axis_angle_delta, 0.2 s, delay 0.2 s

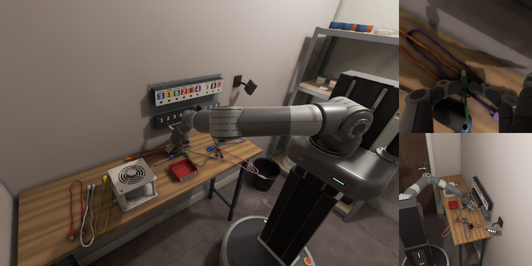R 322 -661 836, 15 -43 -89, -90 -44 6, 11, tips 0 -19 159, 30 127 155, 0 15 161, -30 123 159. Base. Camera 784 146 1562, -53 -64 -55, -80 60 7

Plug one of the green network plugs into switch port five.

position: 0.1 -0.2 -0.1; rotation: 0.48 -0.30 0.82 1.8; gripper: 0.0; thumb: 0.0 1.9 -1.4; index: 0.0 -1.0 0.9; middle: 0.0 -3.0 -2.1; ring: 0.0 -0.9 0.8
base: 0.0 0.0 0.0
